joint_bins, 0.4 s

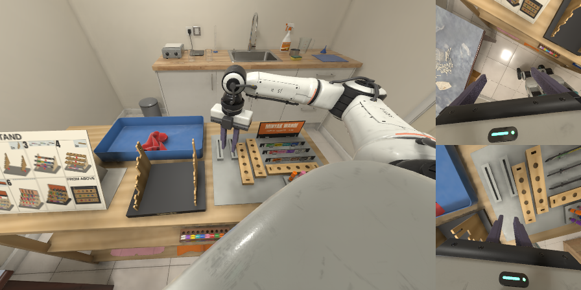R joints 76 65 -74 109 -95 95 -76, 428 -324 151, 1 0 -100, -87 -49 -1, 30. L joints 115 67 -87 110 -71 110 -133, 380 330 324, 0 0 -100, 0 -100 0, 128. Torso joints 390. Base. Head -37 45. Camera 135 -49 561, 56 -43 -71, -60 -80 0

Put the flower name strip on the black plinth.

112 173 130 126 131 109 141 59 128 128 128 128 128 128 128 255 128 128 128 128 128 128
